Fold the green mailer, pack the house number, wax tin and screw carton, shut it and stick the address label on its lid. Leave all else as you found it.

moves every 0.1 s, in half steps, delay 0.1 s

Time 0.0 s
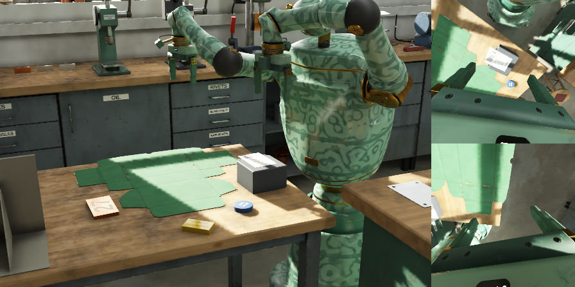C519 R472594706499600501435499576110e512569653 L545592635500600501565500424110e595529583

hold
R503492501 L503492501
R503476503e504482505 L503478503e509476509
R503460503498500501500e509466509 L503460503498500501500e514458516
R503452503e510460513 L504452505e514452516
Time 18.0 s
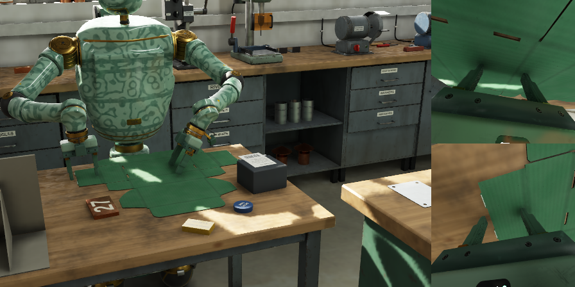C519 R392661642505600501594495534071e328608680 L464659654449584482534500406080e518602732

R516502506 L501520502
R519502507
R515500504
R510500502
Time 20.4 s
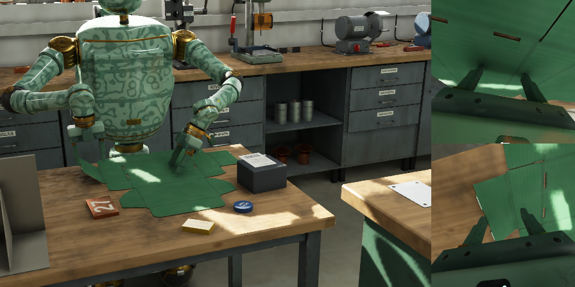C519 R399648645504600501594496533070e331602675 L464659655449584482534500406080e518602732

R552482518
R548488518
R542488510
R523470479
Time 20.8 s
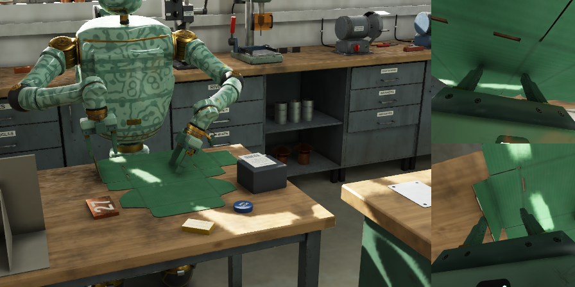C519 R409644649505600501594495534069e338600672 L464659655449584482534500406080e518602732

R507452442
R518468413e553482485
R539502401
R542546418
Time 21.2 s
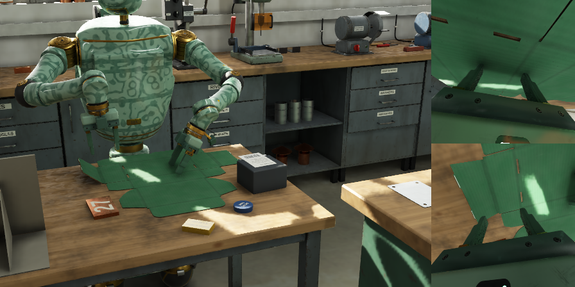C519 R413637635505600502594494534069e346596669 L464659655449584482534500406080e518602732

R532580444
R518590472
R508584490
R504566498
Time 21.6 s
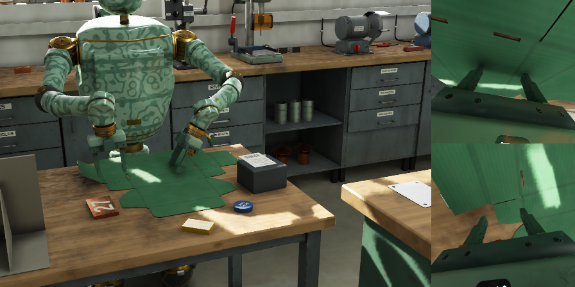C519 R419653625505600503594494534069e361601671 L464659655449584482534500406080e518602732

R502548499
R499528498
hold
hold
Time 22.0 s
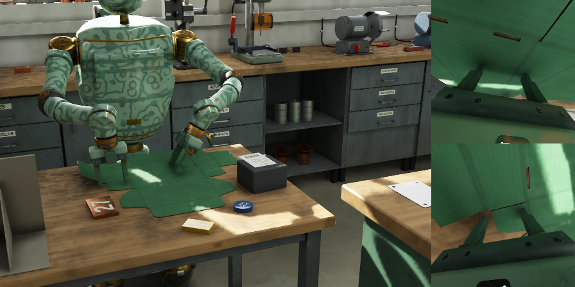C519 R419661625505600501594495534068e363605673 L464659655449584482534500406080e518602732

R513504501
R525502502
R526502504
R517502503
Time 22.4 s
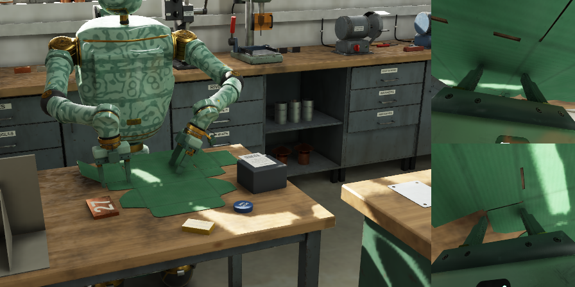C519 R422661626505600501594495534069e365605673 L464659655449584482534500406080e518602732

hold
R507500501
R507496501
R507494501
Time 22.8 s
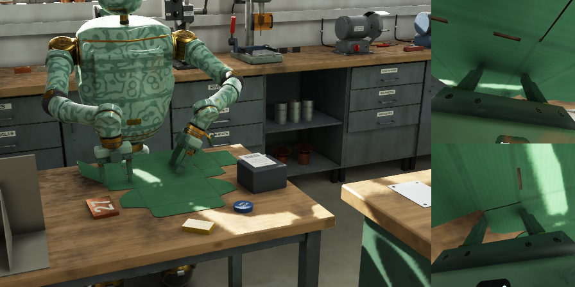C519 R423660626504600501594495534070e366605673 L464659655449584482534500406080e518602732

R509490500
R510484502
R511478504
R513472505
